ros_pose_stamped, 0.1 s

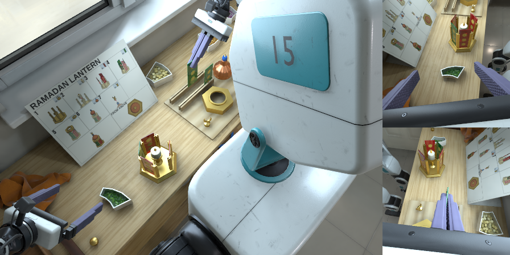R 502 -223 276, -2 64 -77, 100 3 0, 2. L 384 330 243, 28 -61 -74, -91 -41 0, 128. Base. Camera 18 248 978, 37 -35 -86, -69 -72 0
right_pose: {position: {x: 0.5016, y: -0.2233, z: 0.2760}, orientation: {x: -0.656, y: -0.675, z: -0.237, w: 0.242}}
right_gripper: {position: 0.0020}
left_pose: {position: {x: 0.3843, y: 0.3298, z: 0.2431}, orientation: {x: 0.785, y: -0.505, z: 0.302, w: 0.195}}
left_gripper: {position: 0.1280}
base: {forward: 0.0000, left: 0.0000, turn_left: 0.000}

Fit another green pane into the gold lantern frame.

right_pose: {position: {x: 0.4784, y: -0.1780, z: 0.2879}, orientation: {x: -0.666, y: -0.662, z: -0.245, w: 0.242}}
right_gripper: {position: 0.0000}
left_pose: {position: {x: 0.3843, y: 0.3299, z: 0.2432}, orientation: {x: 0.785, y: -0.505, z: 0.302, w: 0.194}}
